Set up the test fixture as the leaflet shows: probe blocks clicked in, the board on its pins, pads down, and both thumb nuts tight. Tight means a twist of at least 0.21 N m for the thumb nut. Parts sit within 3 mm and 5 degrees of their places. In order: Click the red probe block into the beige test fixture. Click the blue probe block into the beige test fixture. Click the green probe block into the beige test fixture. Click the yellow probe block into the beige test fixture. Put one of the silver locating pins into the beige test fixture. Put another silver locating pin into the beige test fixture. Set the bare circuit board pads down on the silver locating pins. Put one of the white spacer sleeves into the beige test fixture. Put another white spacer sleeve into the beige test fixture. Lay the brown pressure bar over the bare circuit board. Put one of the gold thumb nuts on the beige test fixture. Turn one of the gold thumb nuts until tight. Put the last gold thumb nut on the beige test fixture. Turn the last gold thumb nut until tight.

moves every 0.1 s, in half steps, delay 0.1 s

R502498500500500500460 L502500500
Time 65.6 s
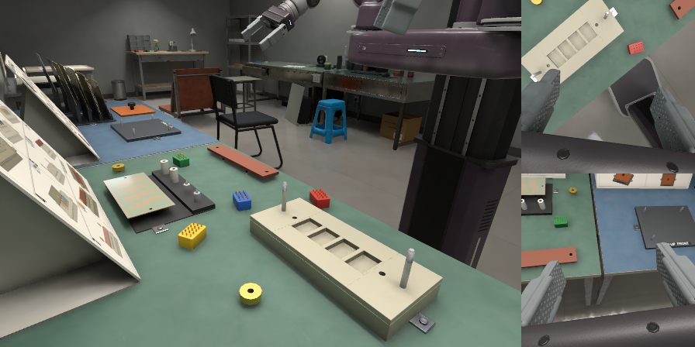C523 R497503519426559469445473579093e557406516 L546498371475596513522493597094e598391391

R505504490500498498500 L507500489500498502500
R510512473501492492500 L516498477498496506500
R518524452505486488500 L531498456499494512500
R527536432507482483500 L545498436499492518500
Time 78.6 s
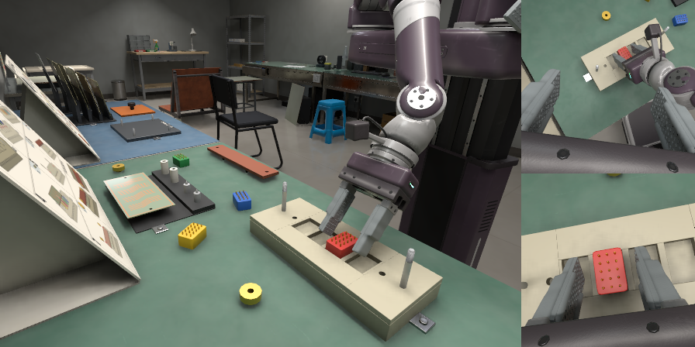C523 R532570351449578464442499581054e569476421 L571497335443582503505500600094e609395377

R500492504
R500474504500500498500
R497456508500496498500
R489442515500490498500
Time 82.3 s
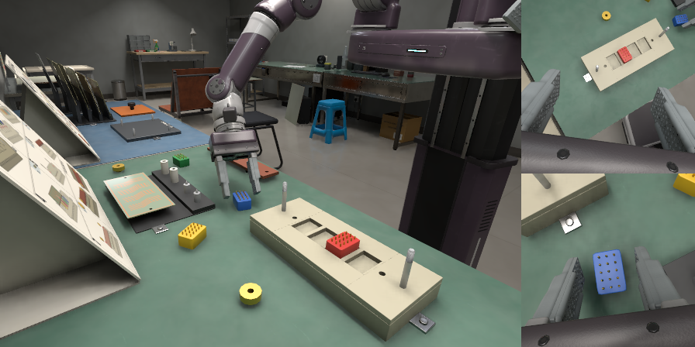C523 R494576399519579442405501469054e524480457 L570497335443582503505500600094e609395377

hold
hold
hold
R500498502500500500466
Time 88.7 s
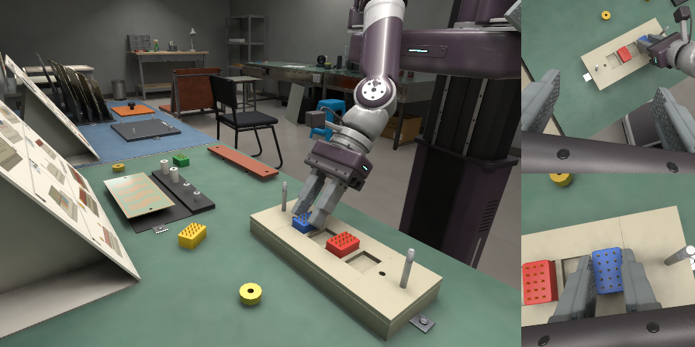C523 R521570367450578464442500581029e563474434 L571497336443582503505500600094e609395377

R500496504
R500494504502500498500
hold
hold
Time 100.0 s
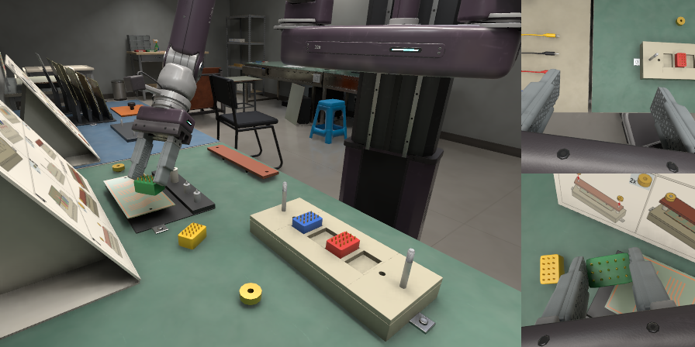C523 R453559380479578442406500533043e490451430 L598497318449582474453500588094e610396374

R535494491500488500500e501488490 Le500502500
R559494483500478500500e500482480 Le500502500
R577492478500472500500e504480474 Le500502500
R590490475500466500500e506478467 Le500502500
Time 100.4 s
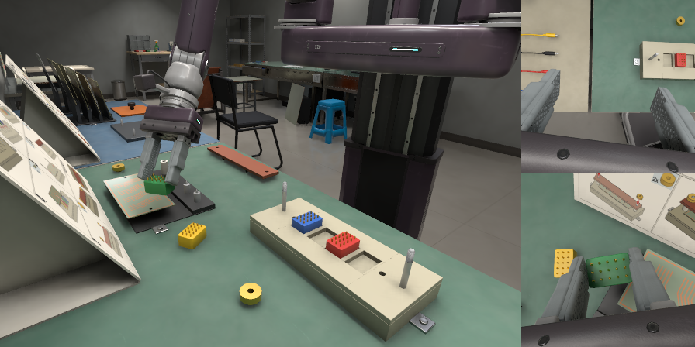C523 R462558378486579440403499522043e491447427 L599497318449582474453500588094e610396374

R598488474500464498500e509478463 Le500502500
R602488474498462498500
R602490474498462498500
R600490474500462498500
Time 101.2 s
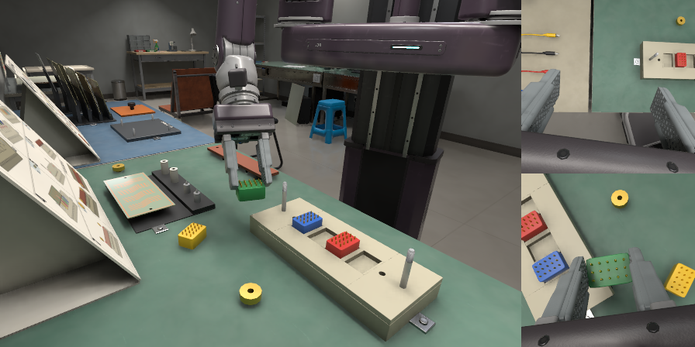C523 R504554365518579442405500470043e504441414 L599497318449582474453500588094e610396374

R597498477498464498500
R585510480498468500500e529510454 Le500502500
R569524485500474500500
R547536490500482498500
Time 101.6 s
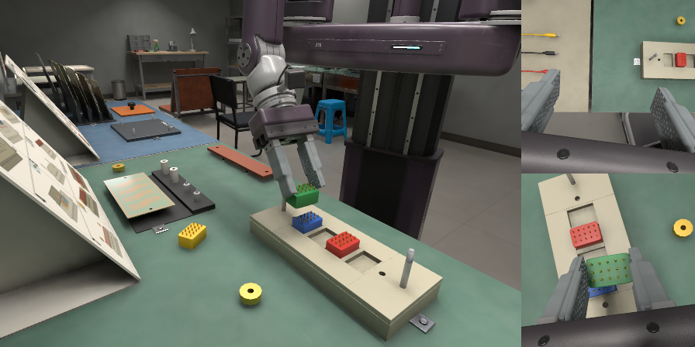C523 R525556360533579448416499446043e511443406 L599497318449582474453500588094e610396374

R526540496500490498500
R510534501
R502522502500498500500
R500510502
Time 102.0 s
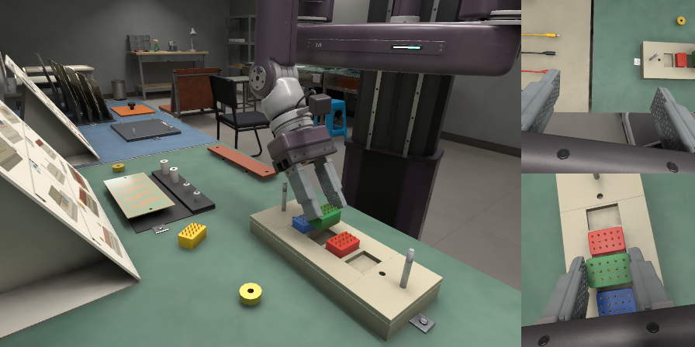C523 R529564359536579450419500442043e512450403 L599497318449582474453500588094e610396374

hold
hold
hold
R498500502498500500500
R500504502
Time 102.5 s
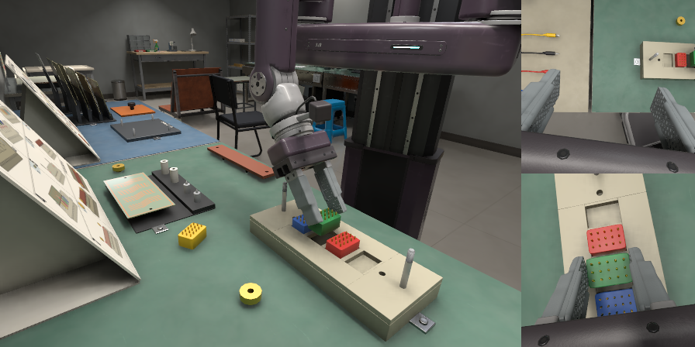C523 R529564359536579450419500441043e512451403 L599497318449582474453500588094e610396374

R500506502
R502508500498500498500
R500508500
R500508502
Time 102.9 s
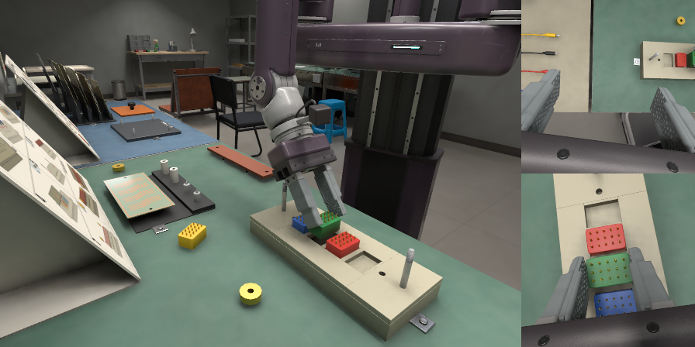C523 R529566359537578449419500441043e512453402 L599497318449582474453500588094e610396374

R500508502
R500510504
R498508504
R498508502
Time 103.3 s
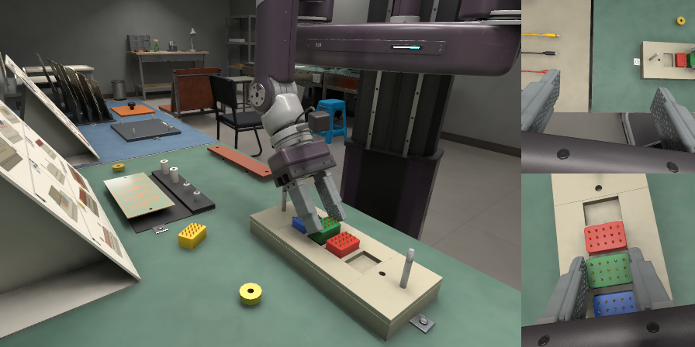C523 R529568359537578449419500441043e512455402 L599497318449582474453500588094e610396374

R500510502
R500510502
R500498502
hold
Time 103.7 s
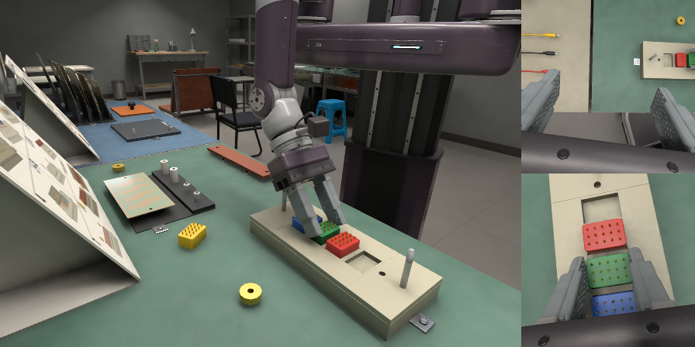C523 R529570359537578449419500441043e512457402 L599497318449582474453500588094e610396374

hold
hold
hold
hold
hold
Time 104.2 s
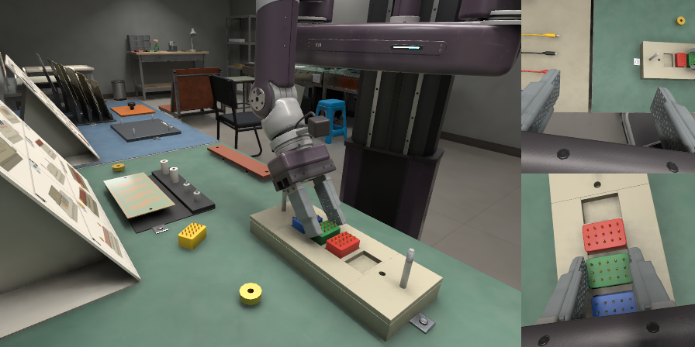C523 R529570358537578449419500441043e512456402 L599497318449582474453500588094e610396374

R498500502
R498502502
R498504504
R498508504
R498514504
R500518502
R500520502
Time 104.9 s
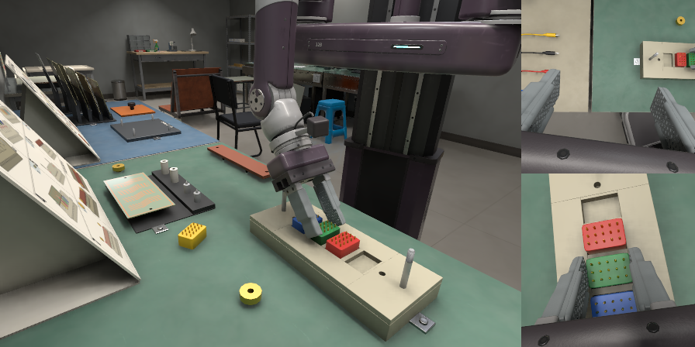C523 R529570359537577448419499441043e511457402 L599497319449582473453500588094e610396374

R498524502
R498500500500500500500
R498500500502500500500
hold
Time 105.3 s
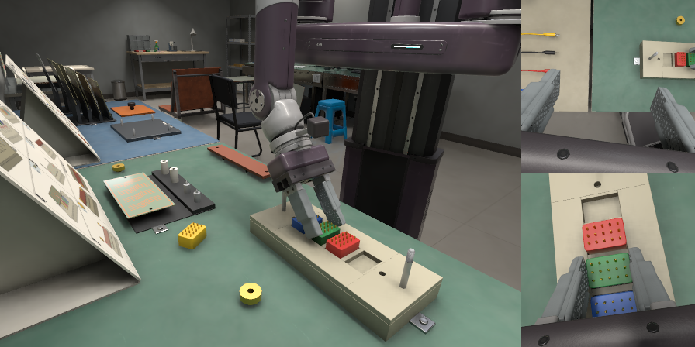C523 R529570358537577448419499441043e511457402 L599497318449582474453499588094e610396374

hold
hold
hold
R498498502
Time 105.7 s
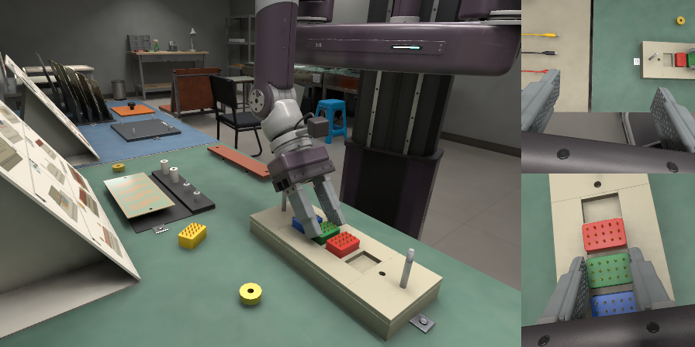C523 R529570358537577448419499441043e511457402 L599497318449582474453500588094e610396374

R498496502
hold
R498496502502500500500
hold
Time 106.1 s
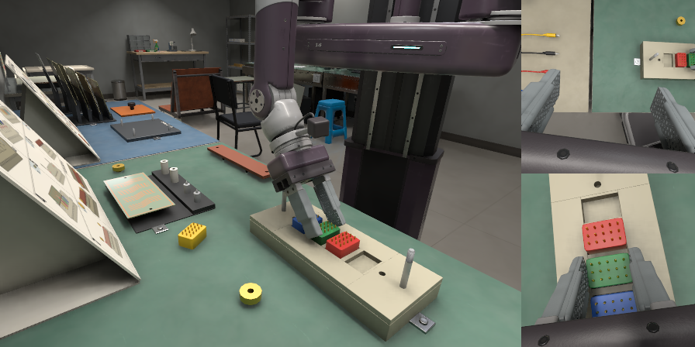C523 R529570358537577448419499441043e512457402 L599497318449582474453500588094e610396374

hold
R500498502500500500500
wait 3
R500498502500500500525
hold
hold
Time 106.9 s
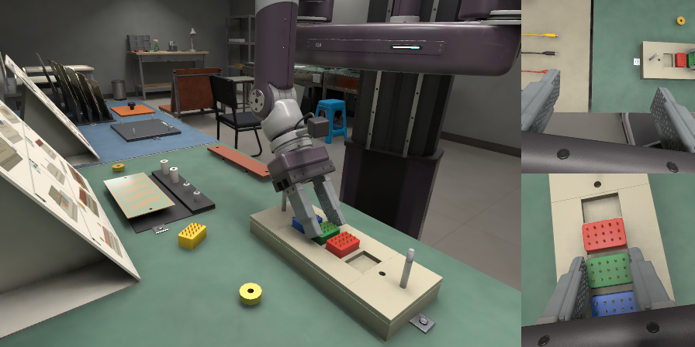C523 R529570358537577448419499441063e512457402 L599497318449582474453500588094e610396374

hold
hold
R498484504502500500500
R496466504
R488452505504498502500
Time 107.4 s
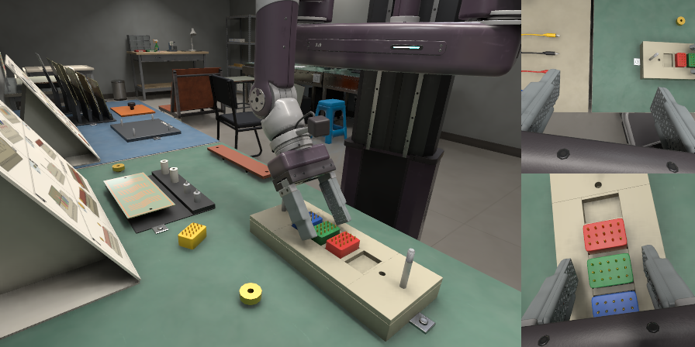C523 R529566359537578449419500441068e512453402 L599497318449582474453500588094e610396374

R477446508506494506500
R455454509511486507500
R433468513513480511500
R411484515515476515500
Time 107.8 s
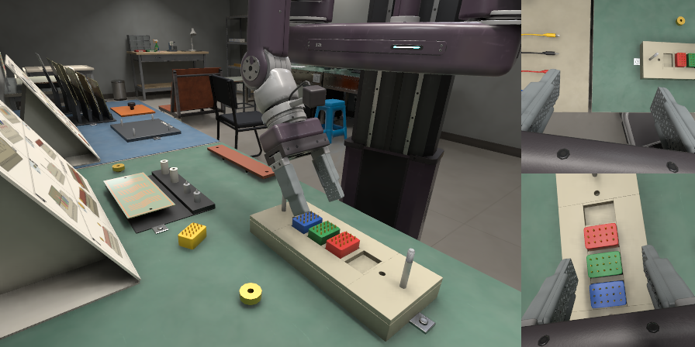C523 R520557360536583458425500434068e506442403 L599497318449582474453500588094e610396374

R399496518515472515500
R395500516511470511500
R395500516504470506500
R397500516500470498500
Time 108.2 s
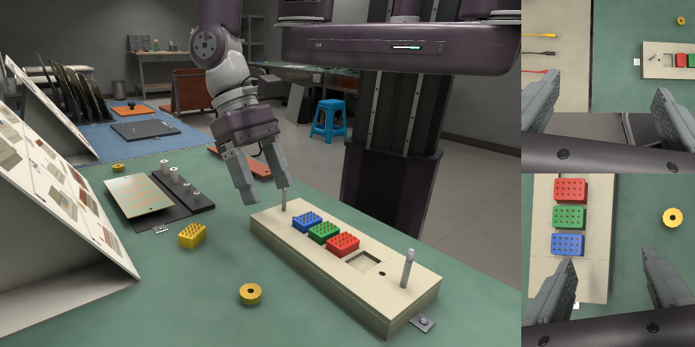C523 R501556363536588471438499422068e491440401 L599497318449582474453500588094e610396374

R397502516495470492500
R411514515495474490500
R429528513495480492500
R455540509496486494500
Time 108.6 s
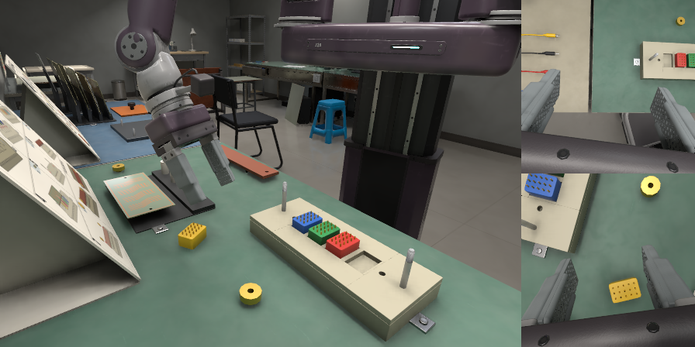C523 R480558366547585477455500411068e476450404 L598497318449582474453500588094e610396374

R476546506498492496500
R490540505
R496526502
R500514502
